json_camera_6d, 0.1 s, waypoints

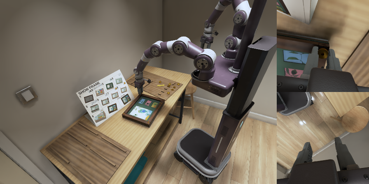R 594 -375 1328, 9 79 60, -48 -50 72, 50. L 20 1 1339, 9 79 60, 49 -56 66, 22. Base. Camera 870, -9 -80 -60
{"right": {"position": [0.594, -0.375, 1.328], "rotation": [-0.871, 0.353, -0.341, -0.483, -0.496, 0.721], "gripper": 0.050}, "left": {"position": [0.020, 0.001, 1.339], "rotation": [-0.865, -0.239, 0.442, 0.495, -0.560, 0.664], "gripper": 0.022}, "base": [0.000, 0.000, 0.000]}

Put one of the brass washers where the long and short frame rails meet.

{"right": {"position": [0.595, -0.375, 1.328], "rotation": [-0.871, 0.353, -0.341, -0.483, -0.496, 0.721], "gripper": 0.050}, "left": {"position": [0.021, 0.006, 1.343], "rotation": [-0.865, -0.239, 0.442, 0.494, -0.560, 0.664], "gripper": 0.016}, "base": [-0.001, 0.000, 0.000]}
